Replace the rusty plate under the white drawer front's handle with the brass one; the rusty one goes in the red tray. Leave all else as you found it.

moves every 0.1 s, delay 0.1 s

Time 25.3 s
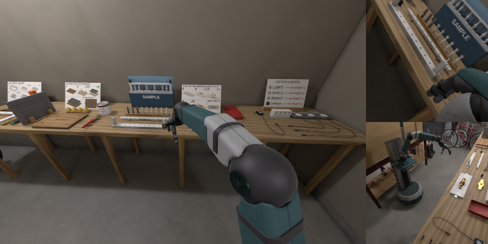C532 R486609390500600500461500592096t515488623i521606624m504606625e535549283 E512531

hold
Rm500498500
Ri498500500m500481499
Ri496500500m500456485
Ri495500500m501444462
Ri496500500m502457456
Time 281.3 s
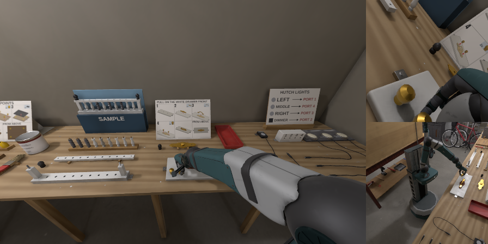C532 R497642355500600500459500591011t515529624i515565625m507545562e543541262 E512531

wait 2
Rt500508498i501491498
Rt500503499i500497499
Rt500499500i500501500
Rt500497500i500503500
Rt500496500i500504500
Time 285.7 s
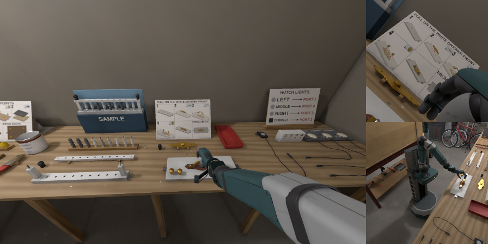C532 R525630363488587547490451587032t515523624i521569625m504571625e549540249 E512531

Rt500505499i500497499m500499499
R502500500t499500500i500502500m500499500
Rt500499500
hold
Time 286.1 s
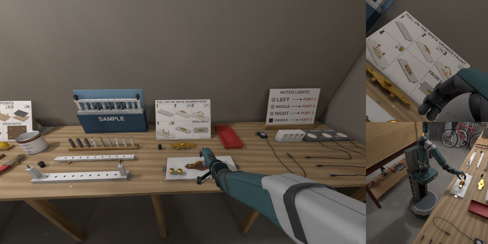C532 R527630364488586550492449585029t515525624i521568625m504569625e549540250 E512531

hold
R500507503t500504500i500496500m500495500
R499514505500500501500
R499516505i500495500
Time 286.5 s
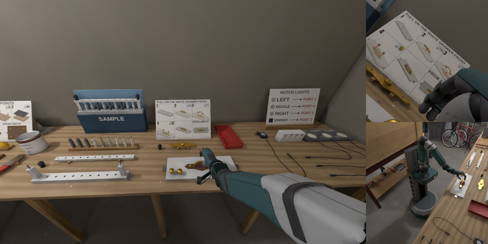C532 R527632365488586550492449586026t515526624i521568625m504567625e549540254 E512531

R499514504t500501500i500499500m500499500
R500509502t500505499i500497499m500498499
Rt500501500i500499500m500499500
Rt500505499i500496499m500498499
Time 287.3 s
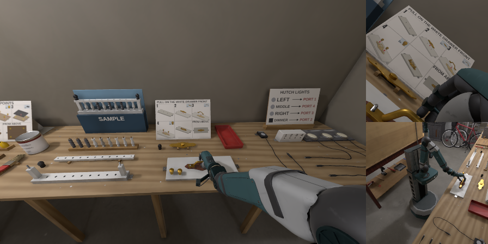C532 R527637366488586550493449586014t515532624i521561626m504560626e548540258 E512531

Rt500505500i500493500m500494500
Rt500505500i500493500m500494500
Rt500501500i500497499m500499499
Rt500506498i500495497m500498498
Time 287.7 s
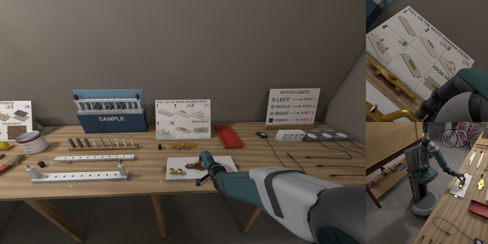C532 R527637366488585551493448585007t516535625i521557627m504556627e548540258 E512531

Rt501510496i499493496m500497497
Rt501513495i499491496m500496498
hold
Rm500496498
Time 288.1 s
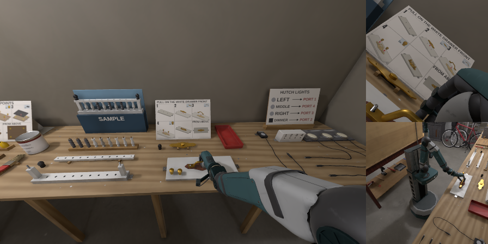C532 R527637366488586550493449586005t516536624i521556625m504556625e548540258 E512531

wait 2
R500493500
R500486500
R500483500
R501484500
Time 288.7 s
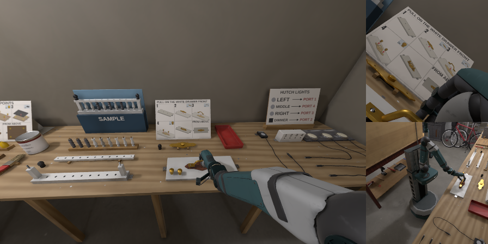C532 R527633366488586550493449586005t516536624i521556625m504556625e548540254 E512531

R501490500
hold
R500500500
hold
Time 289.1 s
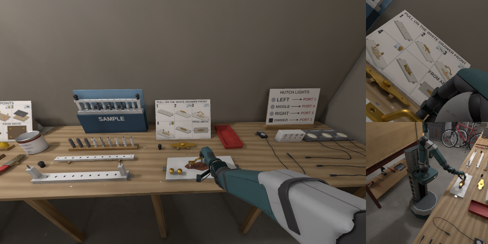C532 R527630366488586550493449586005t516536624i521556625m504556625e549540252 E512531

R502500500500500500500
R510500504500502499500
R521500508500505499500
R533500512500508499500
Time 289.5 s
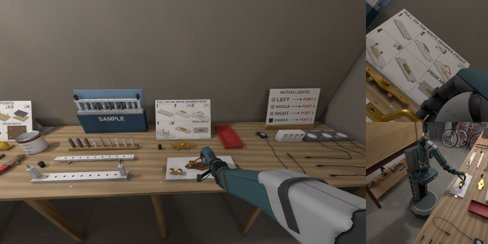C532 R531630368490586551495449586005t516536624i521556625m504556625e549540253 E512531

R543499516500509498500
R546500517500510498500
R544502516501509498500
R533508511501507498500
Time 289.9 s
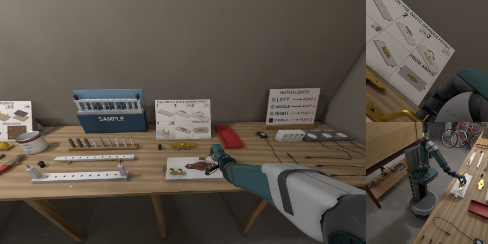C532 R547631374498586551505449586005t516536624i521556625m504556625e550540259 E512531

R521514507
R511517503500502499500
R506516501
R502510499
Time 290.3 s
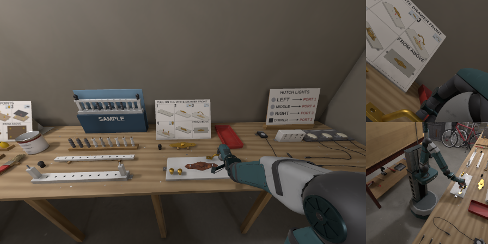C532 R555637377502586551508449585005t515536624i521556625m504556625e551542266 E512531

hold
hold
hold
Rt500509497i500493498m500497499
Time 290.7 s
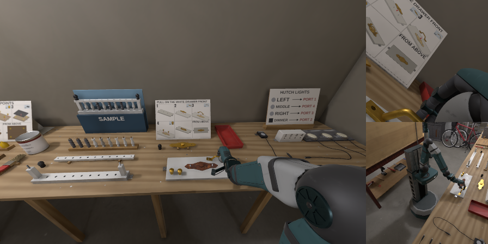C532 R555638377502586552508448585005t516536624i521556625m504556625e551542267 E512531

Rt500503499i500498499m500499500
Rt500499500i500501500m500501500
Rt500497500i500503500m500503500
Rt500495500i500505500m500505500
Rt500493500i500508500m500508500
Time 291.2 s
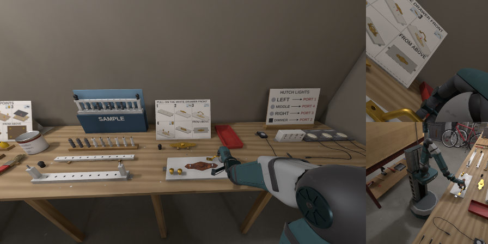C532 R555638377502586552508448585010t515534624i521559626m504558625e551542267 E512531

Rt500495501i500506500m500506500
Rt500498500i500503500
R500498501499500500500t500497500i500503500m500503500
R500490500496500500500i500502500
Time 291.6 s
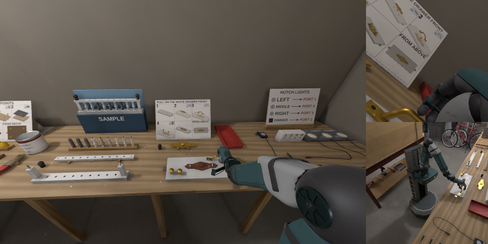C532 R555638377502586551508449585021t515529624i521565626m504565625e551542266 E512531

R500480498493500501500
R500476497491500501500
R501478498491500501500
R501486499
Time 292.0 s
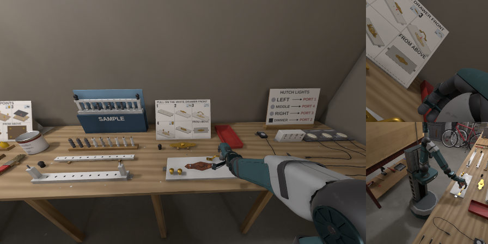C532 R555630376502591542509458590026t515527624i521567626m504567625e550540258 E512531

R500495499498500500500
hold
hold
hold
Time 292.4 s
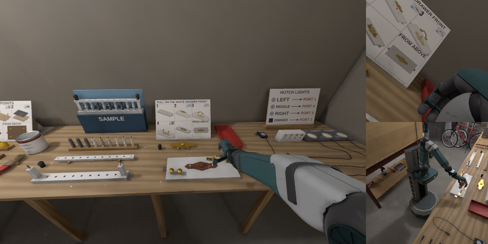C532 R555628375501592539509461592026t515526624i521567626m504567625e550540256 E512531

Rt500496501i500506501m500497498
Rt500484502i498518502m501484486
Rt500471501i496530500m502479469
Rt500467498i495531497m502481458
Rt500475497i496522496m502491464
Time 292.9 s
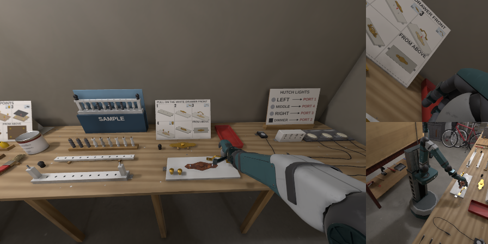C532 R555628375501592539509461592054t515502626i518595626m505546596e550540256 E512531

Rm501497483
Rm500499494
Rm500500497
R499500500t500510501i499494502
R493501499498498500500t500511501i499488502
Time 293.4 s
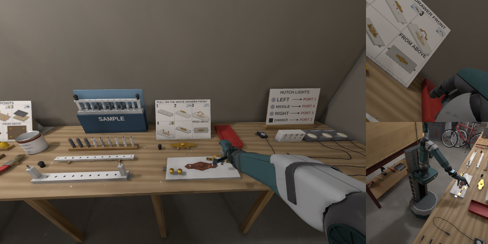C532 R555628375501592539509461592070t515490624i516605624m506543575e550540256 E512531

R487502497496497500500t500514501
R483502495495496500500t500510496i500488498
R482502495494496500500t500511490i500490492
R481502495494495500500t500513483i500489487
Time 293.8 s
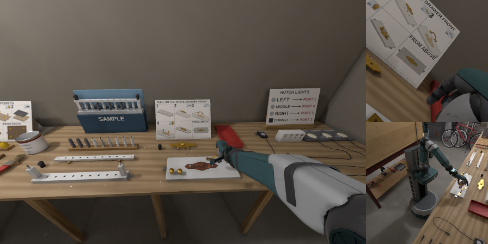C532 R548629373500595532504468595044t515506621i515588623m506543575e550540256 E512531

R481502495494495500500i501489484
R481502495494495500500t501511491i501490489
R481502496494495500500t500504496i501491494
R481502496494495499500t501503499i501497499
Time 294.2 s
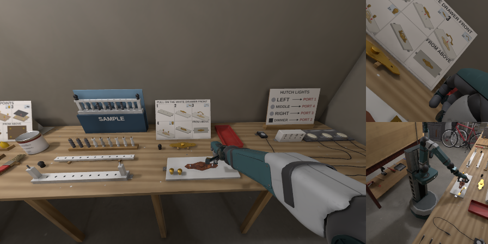C532 R540630371498597524497476597025t516519607i516575608m506543575e549540255 E512531

R481503495494495499500t500500499m500500499
R481504495494495500500t500503499i500498499m500500498
R481505495495496500500t500503500i500498500m500500499
R483508496495496500500t500501500i500497499
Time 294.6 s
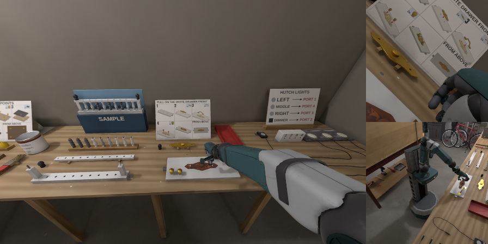C532 R533632368498599515490485598022t516521606i517572607m506543574e548540257 E512531

R486511497495497499500t501501500i500499500m500500501
R490514498495497499500i500498500m500501500
R493516499496498500500i500501500m500500501
R496517499498499500500
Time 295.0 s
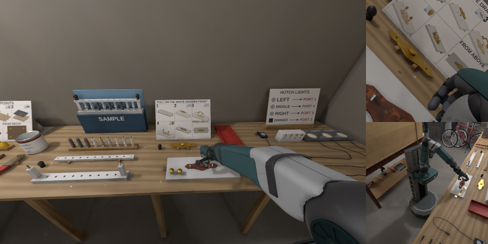C532 R528638367499600508486492599020t517522606i517570607m506544574e547541261 E512531

R498517500498500500500i500501500
R499516500498500500500
R499515500498500500500
R500509500
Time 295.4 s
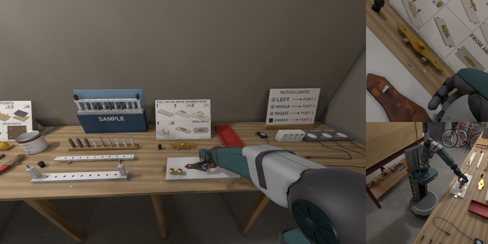C532 R528646367499600505485495599021t517522606i517571607m506543575e547542266 E512531

hold
hold
hold
R500501500
R500503500
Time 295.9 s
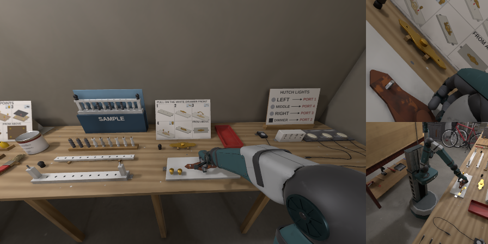C532 R528646367499600505485495599021t517522606i517571607m506543575e547542267 E512531

R500504500
R500504500
R500504499
R500505499
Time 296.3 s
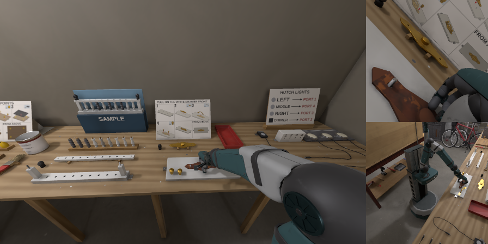C532 R528648367499600505485495599020t517522606i517571607m506543575e546542268 E512531

hold
R500500500t500500501
hold
Rt500500502
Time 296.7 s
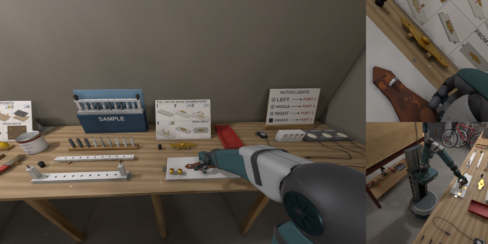C532 R528648367499600505485495599020t517523606i517571607m506543575e546542268 E512531

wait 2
Rt500499501
hold
Rt499499501
Rt500504500i500496500
Rt500505500
Ri501495501
Ri501495500
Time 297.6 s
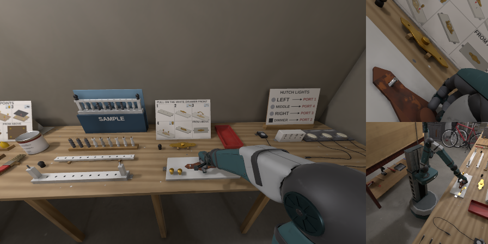C532 R528647367499600505485495599014t517527606i517568608m506543575e546542268 E512531

Ri500501500
Rt501501500i500501500
R500500500t500500499i500496498m500500499
Rt501504498i502490497m500500497
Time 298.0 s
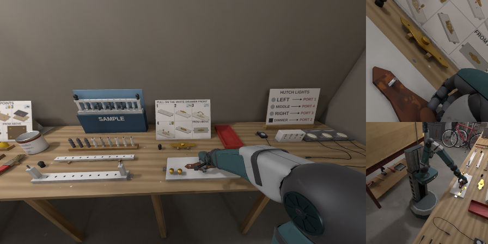C532 R528648367499600505485495599012t517528606i517568608m506543575e546542268 E512531

Rt501509496i502486494
Ri502489495m500500497
Rt501512496i502488495m500500497
Rm500500497
Ri502487495m500500497
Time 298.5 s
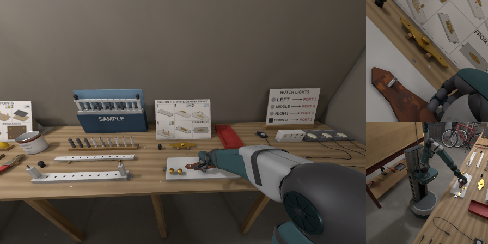C532 R528648367499600505485495599010t517529606i518565607m506543570e546542268 E512531

Ri502487494m500500497
hold
R500499500m500500497
R500493500
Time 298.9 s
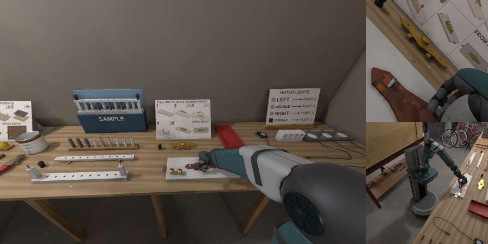C532 R528647367499600505485495599010t517529606i517565608m506543567e546542268 E512531

R500487500m500500497
R500484499
R500486499
R500491499t501512494m500501499
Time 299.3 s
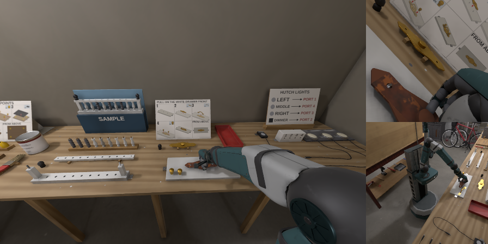C532 R528643367499600505485495599010t517529607i518564608m506543564e547541264 E512531

hold
R500499501
hold
R501495500
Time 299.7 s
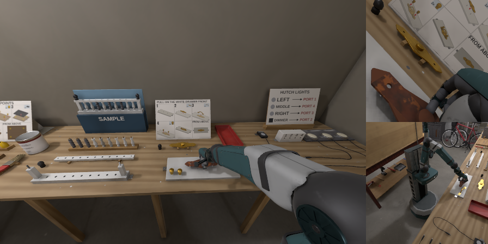C532 R528641367499600505485495599011t517529607i518564608m506544563e547541264 E512531

R502485501
R506477504500503501500
R516476511498508503500
R526480519497513505500
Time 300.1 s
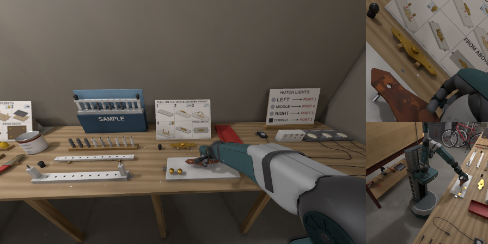C532 R531633369497600504491496599011t517529607i518564608m506544563e548541261 E512531

R532488523496515506500
R534493523497516506500
R536495523497516506500
R537496524497516506500
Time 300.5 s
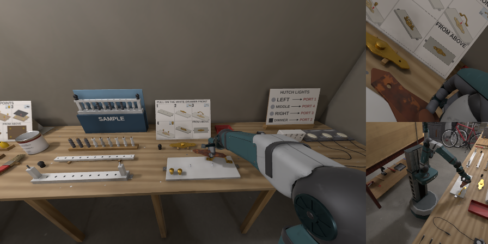C532 R542630378490599501512501599011t517529607i518564608m506544563e549542269 E512531

R537496525497516506500
R537496525497516506500
R538495524498516506500
R539495525498516506500
